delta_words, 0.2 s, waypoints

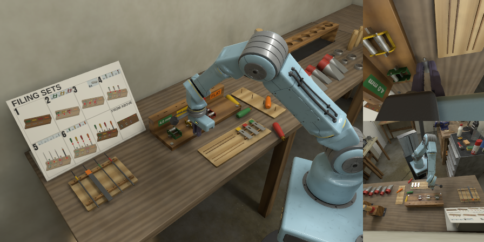R 49 751 856, 0 100 0, 64 -1 -77, 11. Camera 819, -1 63 77, 100 1 0

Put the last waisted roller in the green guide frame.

R left 49 up 5 away 16 tipaway 0 close 11
